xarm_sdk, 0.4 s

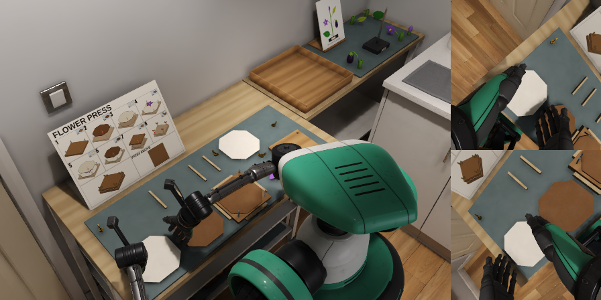R 442 233 100, 19 80 -57, 37 -59 -72, 29, tips 55 104 74, 27 143 97, 5 153 102, -17 142 101, -40 121 88. L 443 259 97, 19 -79 -58, -36 -60 71, 30, tips 56 -104 74, 27 -143 97, 5 -153 102, -18 -145 98, -39 -121 88. Base. Camera -188 542 1173, 51 -48 -71, -68 -73 0
right.set_servo_cartesian([442.3, 232.6, 100.1, -128.4, -24.0, 4.5])
right.set_gripper_position(256)
right.move_thumb(55.4, 104.0, 74.4)
right.move_index(26.6, 143.0, 97.1)
right.move_middle(4.8, 152.9, 102.3)
right.move_ring(-17.3, 141.9, 101.4)
right.move_little(-39.7, 120.7, 88.1)
left.set_servo_cartesian([442.7, 258.6, 96.9, 129.1, -23.9, -4.4])
left.set_gripper_position(262)
left.move_thumb(55.6, -103.5, 74.1)
left.move_index(26.6, -143.0, 97.2)
left.move_middle(4.7, -153.3, 102.3)
left.move_ring(-17.7, -144.7, 97.7)
left.move_little(-39.4, -120.9, 87.9)
base.move(0.0, 0.0, 0.0)

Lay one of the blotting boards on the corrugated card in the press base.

right.set_servo_cartesian([443.6, 235.5, 86.2, -128.5, -24.1, 4.5])
right.move_thumb(55.3, 103.9, 74.7)
right.move_index(26.7, 143.1, 97.1)
right.move_middle(4.9, 153.1, 102.2)
right.move_ring(-18.1, 145.1, 97.2)
right.move_little(-39.9, 122.7, 85.2)
left.set_servo_cartesian([442.4, 255.8, 83.9, 129.1, -23.9, -4.4])
left.set_gripper_position(261)
left.move_thumb(55.6, -103.6, 74.0)
left.move_index(26.7, -143.0, 97.1)
left.move_middle(4.5, -152.8, 102.7)
left.move_ring(-17.6, -144.4, 98.0)
left.move_little(-40.3, -122.7, 85.2)
